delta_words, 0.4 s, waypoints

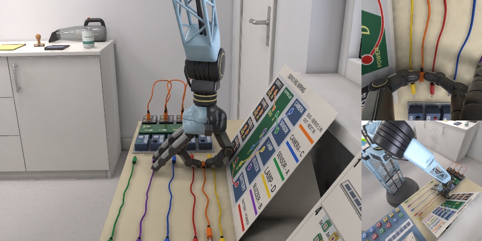R 51 459 934, -2 100 0, -100 -2 1, 7, tips 0 -17 157, 30 125 157, 0 14 160, -30 126 155. Base. Camera 463, -1 33 94, 100 2 0

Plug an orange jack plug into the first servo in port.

R left 1 down 3 tipaway 0 close 7t500516490i500493506m500475483r500494506 B500500500
